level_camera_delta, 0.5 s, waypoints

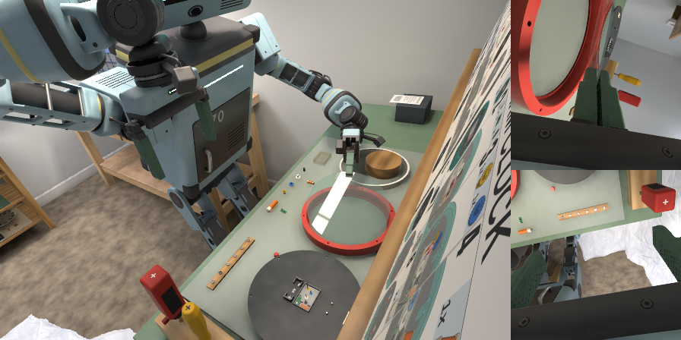R -160 235 423, 0 100 0, -59 0 -81, 110. L 178 547 706, -29 33 -90, -10 -94 -32, 1. Base. Camera 651, -10 57 82, 98 18 0

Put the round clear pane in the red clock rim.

R500500500 L497522495496499501499
